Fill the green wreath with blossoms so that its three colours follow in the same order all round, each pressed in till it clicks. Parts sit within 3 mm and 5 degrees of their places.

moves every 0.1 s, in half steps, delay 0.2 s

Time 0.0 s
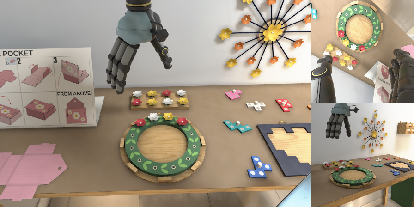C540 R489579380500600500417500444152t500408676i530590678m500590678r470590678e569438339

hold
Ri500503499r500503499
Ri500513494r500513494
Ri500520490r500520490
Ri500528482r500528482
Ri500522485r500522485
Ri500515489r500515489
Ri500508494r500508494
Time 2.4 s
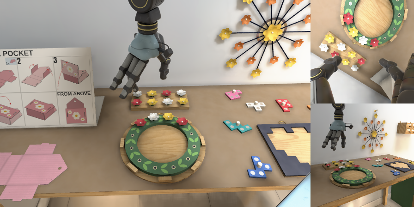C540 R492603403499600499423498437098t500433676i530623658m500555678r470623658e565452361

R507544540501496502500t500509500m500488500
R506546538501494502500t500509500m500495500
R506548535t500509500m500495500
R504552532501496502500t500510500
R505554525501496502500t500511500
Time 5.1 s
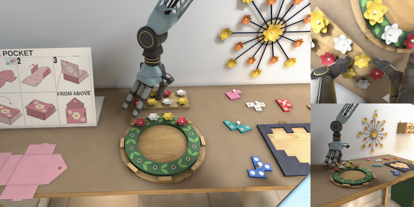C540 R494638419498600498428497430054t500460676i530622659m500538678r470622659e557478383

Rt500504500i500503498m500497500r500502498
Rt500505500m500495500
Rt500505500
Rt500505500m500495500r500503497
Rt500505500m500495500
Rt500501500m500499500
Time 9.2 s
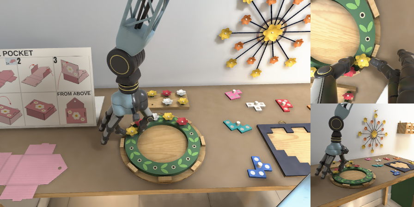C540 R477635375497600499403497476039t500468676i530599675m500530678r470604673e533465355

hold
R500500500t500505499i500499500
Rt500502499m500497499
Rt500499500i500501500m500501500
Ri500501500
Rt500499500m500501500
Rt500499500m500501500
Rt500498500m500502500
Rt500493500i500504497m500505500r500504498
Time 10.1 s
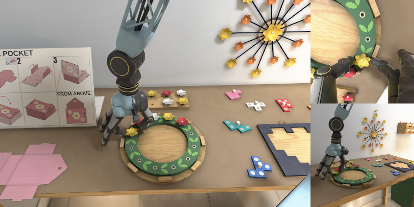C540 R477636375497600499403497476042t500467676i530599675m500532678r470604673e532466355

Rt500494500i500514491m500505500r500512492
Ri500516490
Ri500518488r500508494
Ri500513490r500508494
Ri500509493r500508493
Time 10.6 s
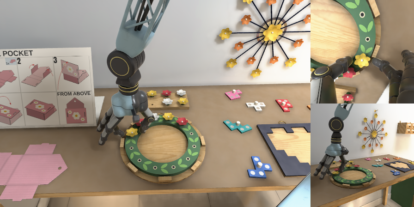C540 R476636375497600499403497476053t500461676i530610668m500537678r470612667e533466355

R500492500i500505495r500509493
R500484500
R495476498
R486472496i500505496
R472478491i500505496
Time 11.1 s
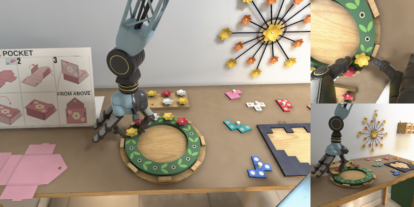C540 R476634375497600499403497476054t500460676i530622660m500537678r470624658e533465354

R458488487r500502498
R455500486
R462508489
R478514494
R492518498
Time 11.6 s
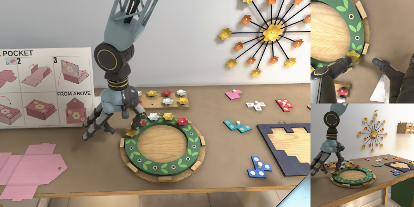C540 R469630373497600499403497476054t500460676i530624657m500537678r470623659e531465351

R499516498
R500518500
R500518500
Rt500500501
hold
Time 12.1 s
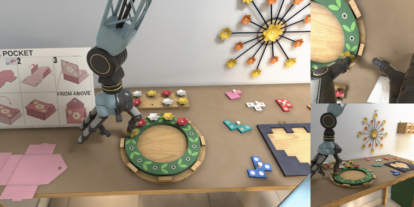C540 R466632372499600500403499476054t500460675i530625657m500537678r470623659e528467351

hold
R500498500
R503482505498498505500
R513470534500492504500t500501501
R524468567499484503500
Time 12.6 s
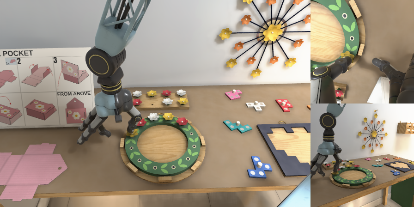C540 R466632372499600500403499476054t500460676i530625657m500537678r470623659e528467350

R531484591498478501500
R532496601498476501500t500500499
R530500602500476500500
R527498604501476502500
R521500606501476502500
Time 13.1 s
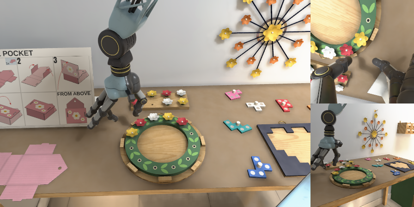C540 R471627389498600499408497461053t500461676i530625657m500537678r470623659e539467361

R518500605500476500500
R514500605500476500500
R510500602500478500500
R509506594502480499500
R505514578503480501500
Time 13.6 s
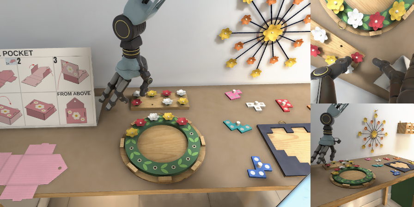C540 R476627417498600498419497441054t500460675i530625657m500537678r470623659e549476377

R502520552501486502500
R500522525501494502500
hold
R499504498
hold
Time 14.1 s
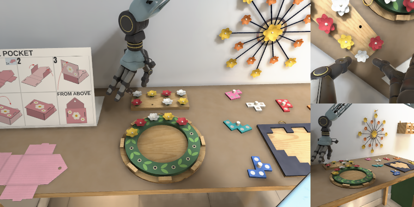C540 R477631434498600497428496430054t500460675i530625657m500537678r470623659e552486386

hold
R500512500
R501524497
R501528497
R502522499
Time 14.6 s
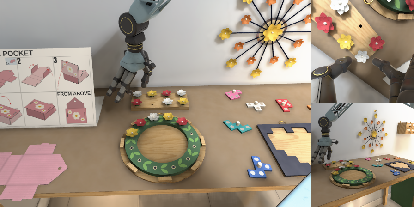C540 R477632434497600498428497430054t500460675i530625657m500537678r470623659e552487386

R501514502
R500510500
hold
hold
hold
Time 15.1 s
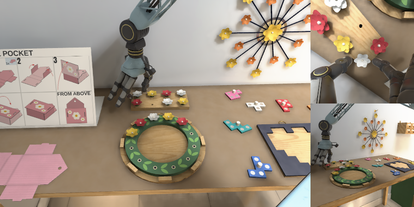C540 R477637434498600498428497431054t500460675i530625657m500537678r470623659e550490387

hold
Rt500503500m500497500r500502498
Rt500504500m500495500
hold
Rt500504500m500495500
Rt500504500m500495500
Rt500504500
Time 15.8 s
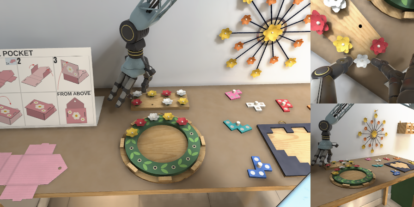C540 R477637434497600498428497431045t500464676i530625657m500533678r470622660e550490387

Rt500504500
Rt500501500m500496499r500502498
Rt500504499i500496504m500492498r500499501
Ri500492506m500491498r500494505
Rt500505499i500492507m500491498r500492506
Ri500491507r500492506
R500490500t500506499i500495504r500494505
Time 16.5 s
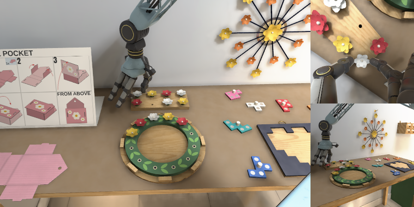C540 R477637434497600498428497431040t500466676i530621660m500529678r470620661e550490387

R500472500i500496503r500493505
R500452488i500497502
R502438467r500498501
R498448436
R497472410i500498501
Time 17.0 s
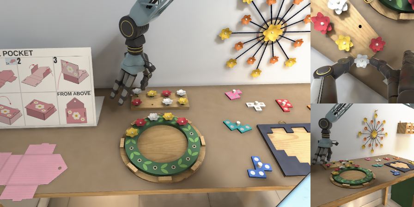C540 R477632433497600498428497431039t500467676i530611668m500529678r470607671e552486386

R497494394
R499500388i500497502r500505497
R499500388i500496502
R497500389
R497500389
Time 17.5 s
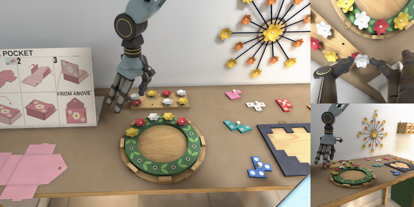C540 R477625410497600499428497431039t500467676i530608670m500529678r470605672e550472374

R499498388i500497502
R499500388i500496502
R499500388
R499506397
R500518410i500498501
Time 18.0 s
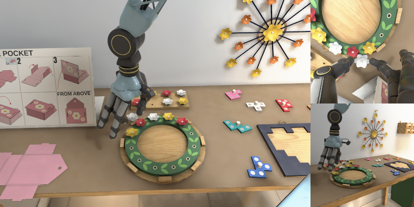C540 R477625380497600499428497431039t500467676i530602673m500529678r470609670e544462361

R498526436
R498530469
R501524493
hold
hold
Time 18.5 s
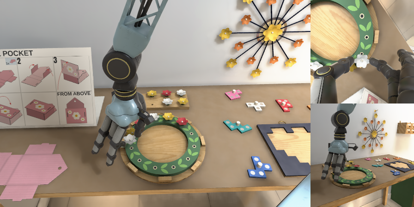C540 R477630361498600499428497431039t500467676i530599675m500529678r470609670e536461351

hold
hold
R501502497
R502506496
R502508496
R502508499
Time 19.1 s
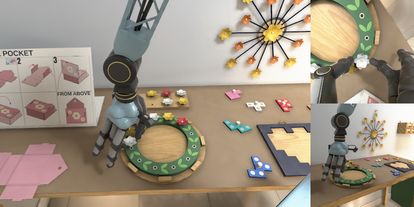C540 R477632361497600498428497431039t500466676i530598675m500529678r470609670e535462352

R500508500
R500506500
R500504500
R500504500
R500506500
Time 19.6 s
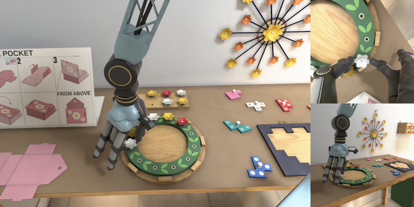C540 R477634360498600498428497431039t500466676i530598675m500529678r470609670e534463352

R500508500
R500506500
hold
hold
R500500500t500504499i500499500m500494499
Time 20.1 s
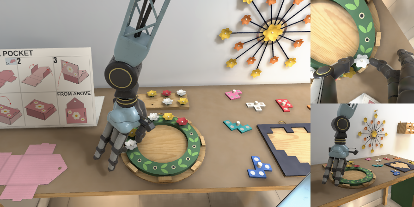C540 R477635360498600498428497431040t500466676i530598675m500529678r470609670e533464353

Rt500501500i500499500m500498500
Rt500499500i500501500m500501500
Ri500501500
Rt500499500
Rt500499500m500501500
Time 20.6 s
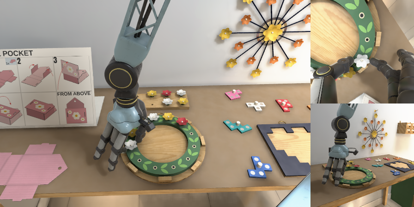C540 R477635360498600498428497431042t500465676i530599675m500531678r470609670e533464353

Rt500497500m500503500
Rt500493500i500508495m500507500r500505496
Rt500495500i500515491r500507495
Rt500497500i500520487
Ri500516489r500512490
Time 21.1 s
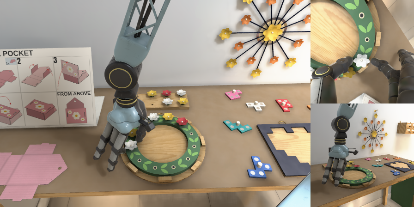C540 R477635360498600498428497430050t500461676i530602673m500535678r470610669e533464353

Ri500511491
Ri500507494r500509492
R500490500r500509492
R499480498
R494474494i500501499r500505496
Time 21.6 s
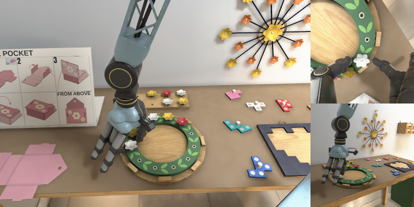C540 R477635360498600498428497431054t500460676i530623659m500538678r470619662e533464353

R488476486r500504496
R477484476r500502498
R468492468
R469504469
R476512477
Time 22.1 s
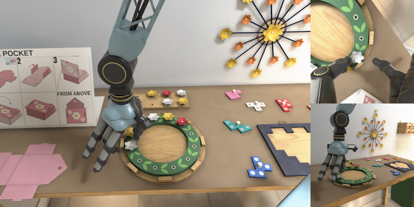C540 R473630356497600498428497431054t500460676i530624657m500538678r470625657e534461350

R486516487
R495516496
R499516498
R500518500
R500518500
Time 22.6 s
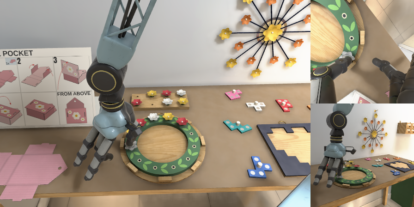C540 R469632352498600499428498431054t500460676i530624657m500538678r470625657e529463347

Rt500501501
hold
hold
R500496500
R501480506
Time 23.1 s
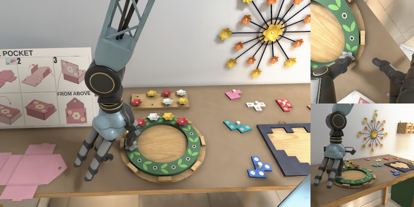C540 R469632352499600500428500431054t500460675i530624657m500538678r470625657e528463346

R508470539
R514472573
R514484598
R513494608
R515500608
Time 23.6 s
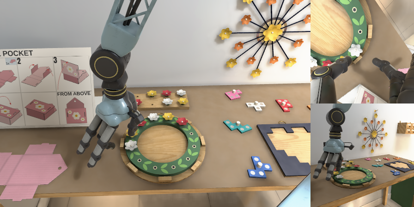C540 R471627363498600499428497430054t500461676i530624657m500538678r470625657e534461350

R516502610
R516500610
R514500609
R514500609
R516502606
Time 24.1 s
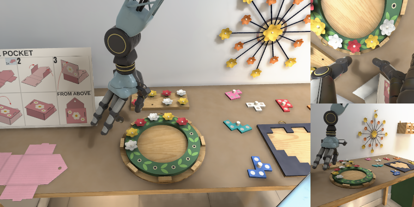C540 R474627391498600498428497430054t500461676i530624657m500538678r470625657e544467366

R515504600
R513510587
R507520558
R503524526
R501516506
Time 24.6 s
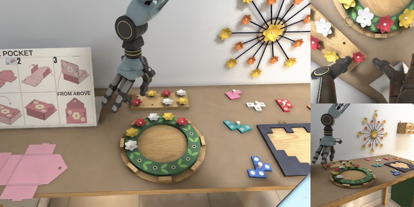C540 R477629417498600497428496431054t500461676i530624657m500538678r470625657e551476378

hold
hold
hold
R500512500
R500522500
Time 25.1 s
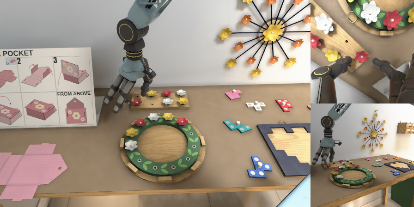C540 R478631419497600498428497431054t500461676i530624657m500538678r470625657e550479380

R500526500
R500522500
R500516500
R500510500
hold
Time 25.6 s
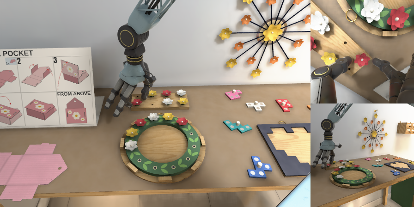C540 R478636419498600498428497431054t500461676i530624657m500538678r470625657e549482382

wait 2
Rt500504500m500496500
Rt500506500m500495500
Rm500495500
Rt500506500m500495500
Rt500502500m500499500
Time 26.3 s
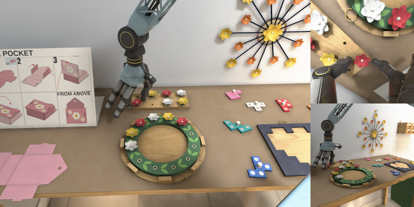C540 R478637419497600498428497431047t500464676i530624657m500534678r470625657e548483382

Rt500504499i500498502m500494499r500497502
Rt500506498i500493506m500491497r500493506
Rr500493506
Rt500506498i500492506m500492498r500492506
Rt500506499i500492506r500492506
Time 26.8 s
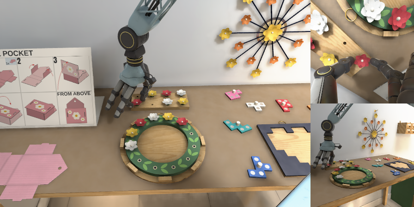C540 R478637419497600498428497431039t500468676i530621660m500530678r470621660e548483382

R500490500i500492506r500492506
R500472500t500505499i500492505r500492505
R500452488i500492505r500492505
R503438469i500493504r500492505
R506446441i500492504r500492505
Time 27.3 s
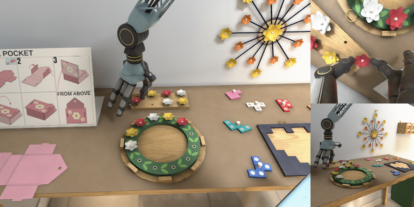C540 R478633419497600498428497431038t500469676i530609669m500530678r470609669e549481381

R507472415r500493504
R508494397i500494503
R510500391
R511498390
R510500391r500498501
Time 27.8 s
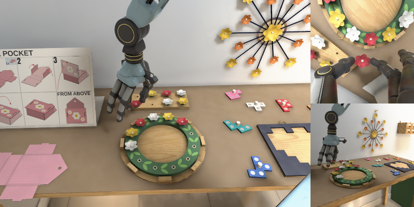C540 R479625399497600499428497431038t500469676i530599674m500530678r470599674e550468371

R510502391
R510500391
R510498391
R510500391
R507506399
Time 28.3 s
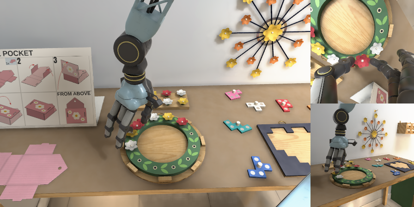C540 R482625370497600499428497431038t500469676i530598675m500530678r470598675e545459357

R507518411
R505528440
R502530471
R502522492
R502510499
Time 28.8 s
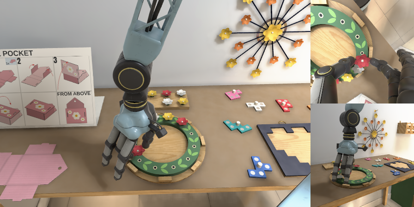C540 R484629348497600498428497431038t500469676i530598675m500530678r470598675e537455344

hold
hold
hold
R501504502
R501510502
R501512502
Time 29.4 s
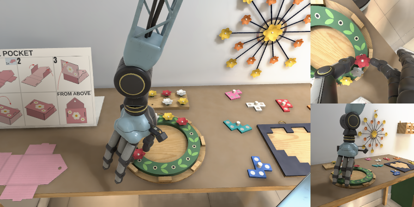C540 R484631348498600498428497431039t500469676i530598675m500531678r470598675e535457344

R500510500
R500506500
R501506502
hold
R502504499
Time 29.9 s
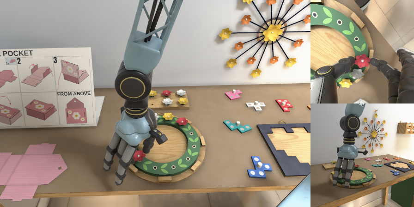C540 R484634348498600498428497430039t500469676i530598675m500531678r470598675e533458345

R502506499
R500508500
R500508500
hold
hold
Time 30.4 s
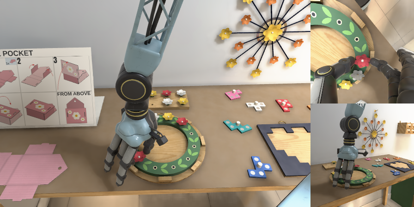C540 R485635348498600498428497431039t500469676i530598675m500531678r470598675e532459345

hold
Rt500503499m500495499
Rt500501500m500499500
Rt500499500m500501500
hold
Rt500499500m500501500
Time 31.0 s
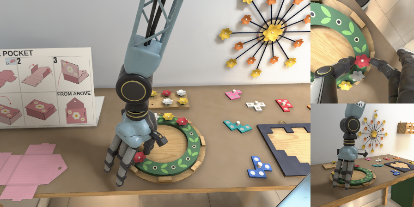C540 R485636348498600498428497431040t500468676i530598675m500531678r470598675e532460345

Rt500499500m500501500
Rt500495500m500504500
Rt500492500i500512493m500506500r500512493
Rt500494500i500518489m500504500r500517490
Ri500519488r500520487
Ri500516489r500516489
Ri500510492r500511491
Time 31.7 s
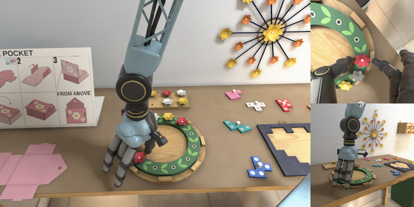C540 R485636348498600498428497431052t500462676i530607670m500537678r470606671e532460345

R500496500i500506495r500507494
R500488500i500502498
R498478497i500505496
R493474492r500501499
R484476484
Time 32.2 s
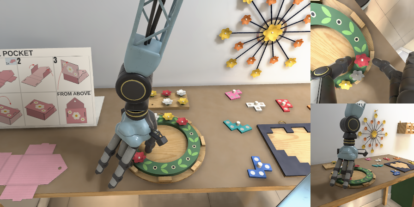C540 R485635348497600498428497430053t500461676i530620661m500537678r470623658e532459345

R472484475i500501499
R467496466
R469506469
R479512480
R490516490
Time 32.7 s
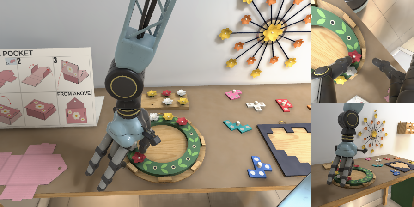C540 R479630343498600498428497431053t500461676i530625657m500537678r470624657e532457341

R498516497
R499518498
R500520500
hold
hold
